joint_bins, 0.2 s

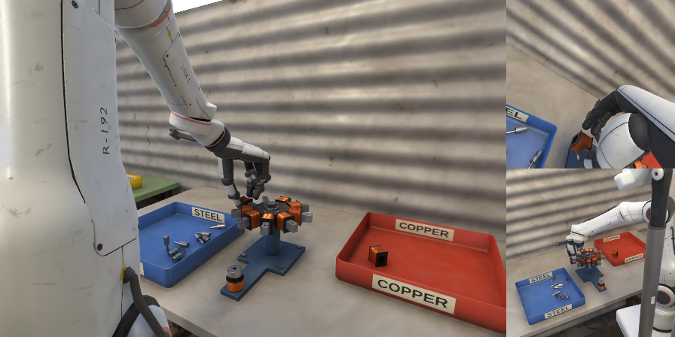R joints -41 5 116 -66 41 71, 562 313 150, 14 -1 -99, 99 0 14, 35, tips 21 38 176, 34 95 178, 9 95 178, -14 57 94, -31 55 85. Torso joints 519. Base. Camera 33 -207 414, 71 66 -24, 67 -74 -3

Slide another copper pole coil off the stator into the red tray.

128 129 129 126 127 131 65 128 128 128 128 128 128 128 128 128 128 128 128 128 128 128 128 128 128 128
